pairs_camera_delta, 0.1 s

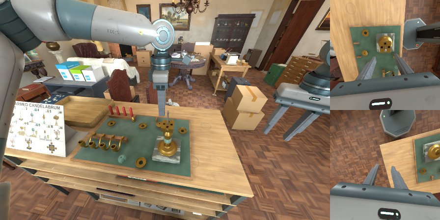R 391 80 386, 0 80 60, -85 -31 42, 46. L -11 -12 475, 1 80 61, -4 61 -79, 69. Base. Camera 1445, 0 -80 -60

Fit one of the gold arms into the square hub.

R: position x=-2 y=-1 z=+0 rotation rx=+0.0 ry=+0.1 rz=-0.1 | L: position x=-55 y=+4 z=+18 rotation rx=-0.1 ry=-12.3 rz=-9.2 | base forward=+0 left=+0 turn_left=+0.0
